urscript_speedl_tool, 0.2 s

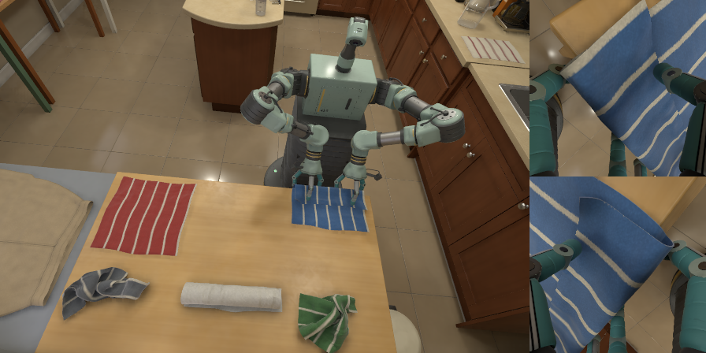R 249 992 631, -4 85 -53, 6 53 85, 83, tips 0 -52 147, 42 24 147, -42 24 147. L 428 992 617, -4 85 -53, -6 -53 -85, 83, tips 0 51 147, 42 -24 146, -42 -24 147. Base. Camera 1848, 6 82 58, 100 -7 0

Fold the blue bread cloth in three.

speedl(in_tool([0.002, 0.001, -0.008, 0.00, 0.00, 0.00]), a=5) # right
rq_move(137) # right
set_thumb([0.000, 0.021, -0.003]) # right
set_index([-0.023, -0.016, -0.005]) # right
set_middle([0.023, -0.016, -0.005]) # right
speedl(in_tool([0.001, 0.000, -0.008, 0.00, 0.00, 0.00]), a=5) # left
rq_move(144) # left
set_thumb([0.000, -0.054, -0.007]) # left
set_index([-0.062, 0.035, -0.012]) # left
set_middle([0.062, 0.037, -0.012]) # left
set_base([0.000, 0.000, 0.00])
